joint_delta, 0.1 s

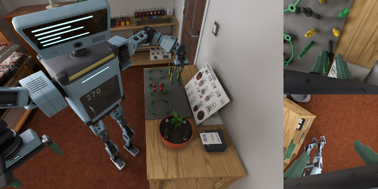R joints -8 136 29 94 134 -93 23, 383 -376 542, 0 0 -100, 0 -100 0, 110. L joints 100 107 -116 83 -88 67 -64, 177 721 133, -1 0 -100, 64 77 0, 26. Torso joints 519. Base. Camera 730 -242 973, -53 45 -72, 71 70 -9

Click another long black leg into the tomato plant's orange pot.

L499498497498502496499500 B500500500
